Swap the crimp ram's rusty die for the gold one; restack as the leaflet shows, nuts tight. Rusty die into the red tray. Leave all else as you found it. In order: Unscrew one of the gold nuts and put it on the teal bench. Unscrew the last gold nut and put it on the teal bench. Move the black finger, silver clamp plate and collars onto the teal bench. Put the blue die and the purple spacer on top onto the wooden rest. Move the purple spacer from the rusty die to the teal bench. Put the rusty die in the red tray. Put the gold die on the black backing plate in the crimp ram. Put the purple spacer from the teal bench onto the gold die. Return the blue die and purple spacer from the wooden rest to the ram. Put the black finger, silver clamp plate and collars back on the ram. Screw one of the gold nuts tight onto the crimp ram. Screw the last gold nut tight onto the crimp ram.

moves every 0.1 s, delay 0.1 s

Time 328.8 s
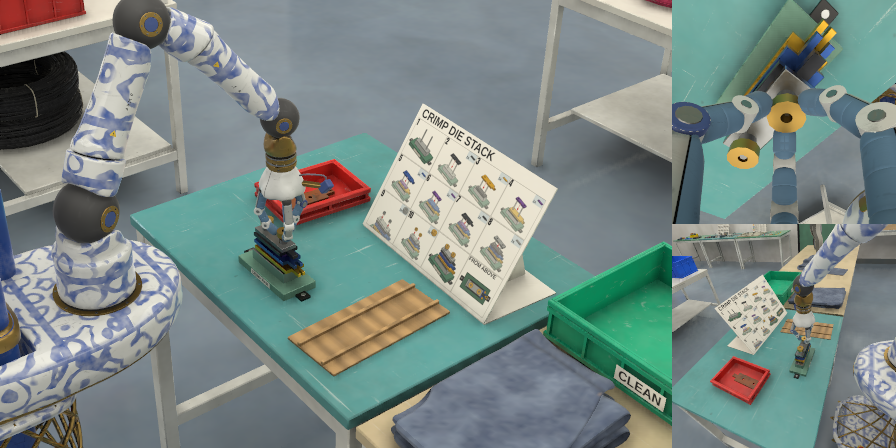C533 R477789684501600500431501428021t500482646i518510646m484510646e420670664

hold
hold
R500500500500500500500
hold
hold
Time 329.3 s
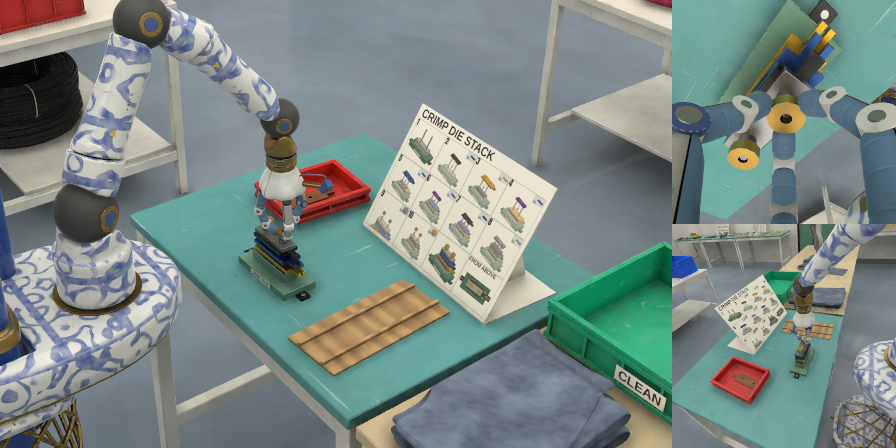C533 R477789684501600500430501429021t500482646i517510646m484509646e421670664

hold
Ri489494495m509494496
R499500501500498500500t500503498i495497498m504497498
R498500502500492501500t500499500i500500501m499500500
R498500502500473501500i501500500
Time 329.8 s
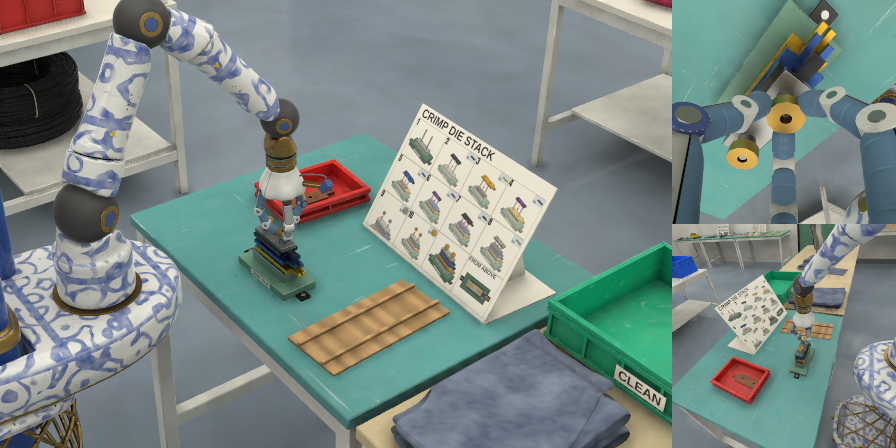C533 R477789684501600500434500425023t500481646i518511647m483509646e421670664

R499500501500452500500t500498500i501501499m498501500
R500500500500442500500t500497500i501500499m498502500
R501500499500440500500t500497500i502499499m497502500
R501500499500441500500
R500500499500441500500t500498500i501500500
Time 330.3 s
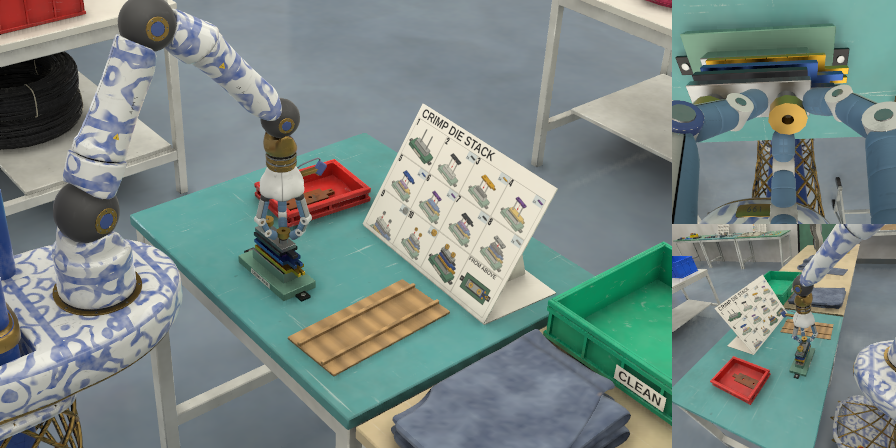C533 R477789684500600500519500402029t500478646i520512646m480511646e424669659

R500500499500441500500t500498500m499501500
R500500499499441500500t500498501m499501501
R500499499499441500500t500498501i501500501m499501501
R501499500500441500500
R501500500500441500500
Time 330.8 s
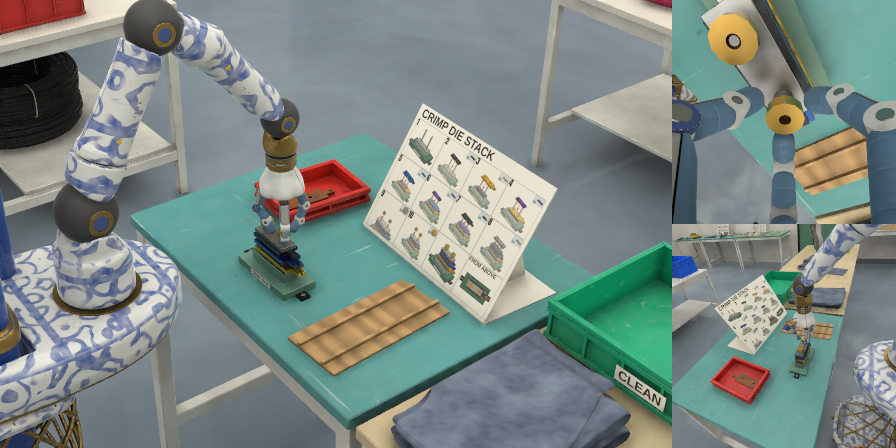C533 R476789684501600499597499474033t500475646i522512647m479512647e427669654

R500500499500440500500
R500500499499440500500
R500500499499441500500
R500500500499441501500
R500500499500441501500
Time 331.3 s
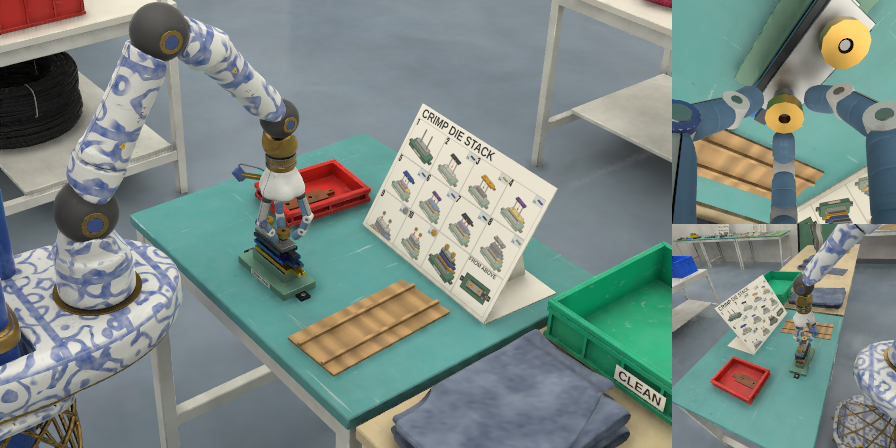C533 R477789684501600500565500576034t500475647i522512647m478512647e430668649

R501500499500441500500e509502486
R500500499499441500500
R500500500499441500500
R500500500499441500500
R501500499499441500500
